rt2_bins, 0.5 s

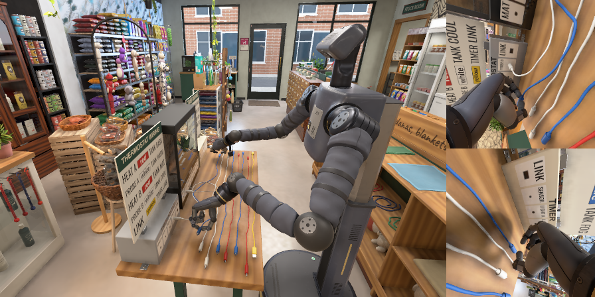R 557 -389 905, -1 -62 -78, 100 -1 0, 8, tips 17 31 106, 18 64 108, 6 44 74, -10 40 66, -22 39 59. L 542 303 921, 13 62 -78, -98 22 0, 1, tips 18 -35 106, 18 -58 108, 7 -45 63, -10 -42 56, -22 -42 51. Base. Camera 388 901 1526, 10 -91 -41, -99 -11 0

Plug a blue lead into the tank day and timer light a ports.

0 127 128 120 128 130 125 231 128 128 128 128 128 128 128 128 128 128 128 128 128 128 128 128 128 128 128 128 128 255 128 128 128 128 128 128 128 128 128 128 128 128 128 128 128 128 128 128
